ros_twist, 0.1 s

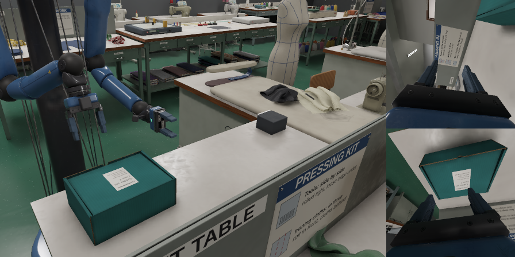R 456 -23 261, 40 0 -91, -4 100 -1, 80. L 453 296 189, 99 10 0, 0 0 -100, 60. Base. Camera 1323 -265 724, -70 54 -46, 60 80 3

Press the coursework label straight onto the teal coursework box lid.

finished: true
